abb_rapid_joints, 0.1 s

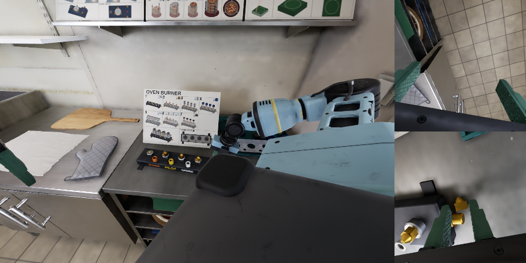R joints 72 106 -81 122 86 -48 -96, 308 -502 39, 24 10 -97, -89 -38 -26, 26. L joints 142 16 -99 90 -57 91 -108, 431 31 340, 0 0 -100, 0 100 0, 110. Torso joints 473. Base. Head -55 36. Camera 119 -72 538, 46 -66 -59, -82 -57 0
T_ROB_R: MoveAbsJ [71.5,105.7,-81.2,121.8,85.7,-48.2,-96.1], vmax, fine, tool0;
T_ROB_R: g_MoveTo 26.4;
T_ROB_L: MoveAbsJ [142.3,15.9,-99.4,90.1,-56.9,91.0,-108.3], vmax, fine, tool0;
T_ROB_L: g_MoveTo 110.0;
Set_torso [472.8];
Set_base [0.0,0.0,0.0];
Set_head [-55.0,36.0];

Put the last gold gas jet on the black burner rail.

T_ROB_R: MoveAbsJ [71.1,104.9,-81.6,121.3,84.8,-47.5,-95.6], vmax, fine, tool0;
Set_base [0.1,-0.1,0.0];
Set_head [-54.9,36.0];
